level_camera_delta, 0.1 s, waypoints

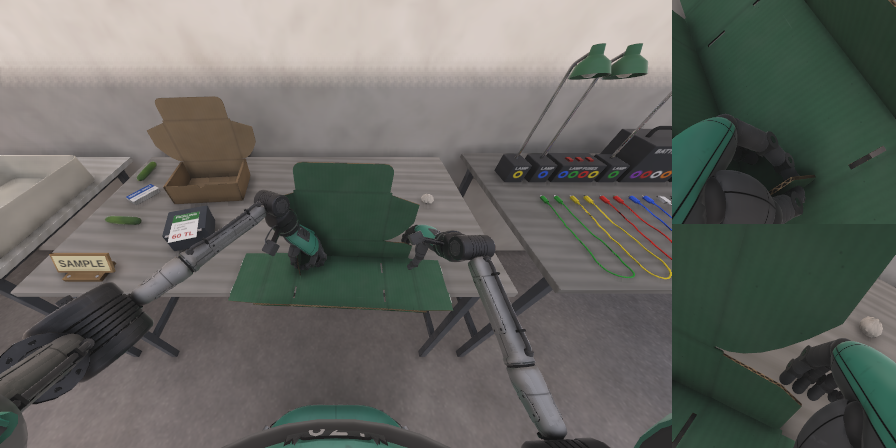R 207 540 411, -25 97 9, 4 -8 100, 73, tips 15 3 124, 21 91 125, 4 91 125, -12 92 122, -27 93 108. L -108 560 385, -33 94 2, -94 -33 -2, 22, tips 22 -46 122, 24 -59 122, 4 -107 124, -12 -107 122, -27 -108 99. Base. Head 0 43. Camera 1376, 0 72 70, 100 0 0

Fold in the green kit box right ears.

R498502503499500500499t500500500m500500500r500500500l500501500 L496515501498499502484t500473484i497517494m500501501l498499499 B500500500 E501500
